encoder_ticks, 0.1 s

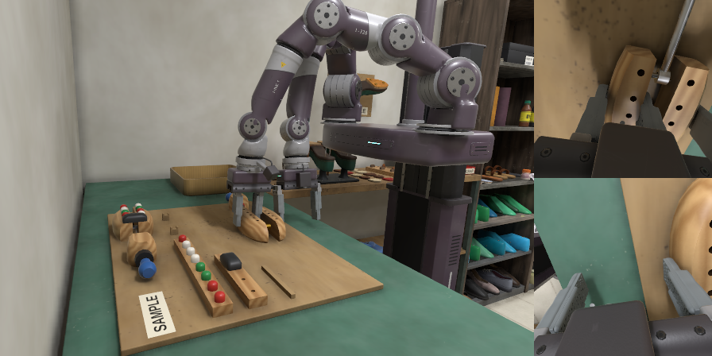R joints -31 18 65 82 43 13 -98, 329 13 32, 0 18 -98, 100 -4 -1, 94. L joints -25 57 8 90 -2 22 -66, 470 4 38, 4 -1 -100, -100 4 -5, 37. Torso joints 786. Base. Camera 778 733 298, -43 -88 -19, -90 44 3
1692,2250,2791,2983,2538,2192,931,94,1768,2696,2137,3075,2029,2302,1294,37,786,0,0,2048

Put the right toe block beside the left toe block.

1686,2257,2778,2992,2531,2186,947,94,1762,2681,2149,3100,2028,2283,1300,1,786,0,0,2048
